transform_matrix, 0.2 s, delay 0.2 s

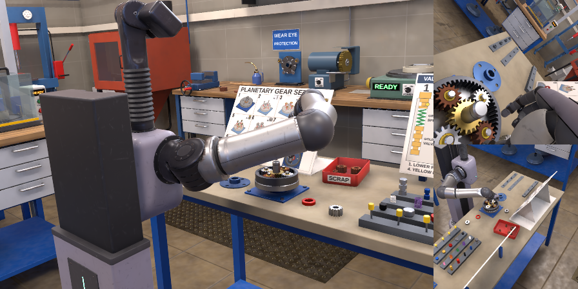R 450 -149 897, 0 0 -100, 5 100 0, 25, tips 13 13 105, 12 66 106, 6 37 62, -8 34 55. Base. Camera -599 -863 1268, 71 66 -24, 67 -74 -6
matrix: -0.998 0.055 0.002 0.450 0.055 0.998 -0.005 -0.149 -0.002 -0.005 -1.000 0.897; gripper: 0.025; thumb: 0.013 0.013 0.105; index: 0.012 0.066 0.106; middle: 0.006 0.037 0.062; ring: -0.008 0.034 0.055
base: 0.000 0.000 0.000

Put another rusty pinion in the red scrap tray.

matrix: -1.000 0.001 0.002 0.450 0.001 1.000 -0.005 -0.148 -0.002 -0.005 -1.000 0.893; thumb: 0.013 0.014 0.105
